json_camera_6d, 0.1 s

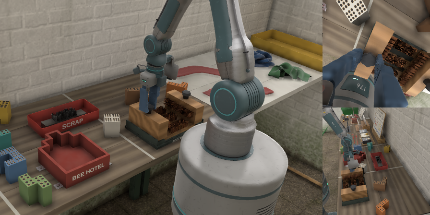R -38 -7 1484, -10 87 48, 59 -34 73, 36. Base. Camera 843, 11 -87 -48
{"arm": {"position": [-0.038, -0.007, 1.484], "rotation": [-0.802, -0.358, 0.479, 0.589, -0.337, 0.734], "gripper": 0.036}, "base": [0.000, 0.000, 0.000]}

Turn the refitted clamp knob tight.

{"arm": {"position": [-0.036, -0.007, 1.484], "rotation": [-0.807, -0.347, 0.477, 0.582, -0.333, 0.742], "gripper": 0.048}, "base": [0.000, 0.000, 0.000]}
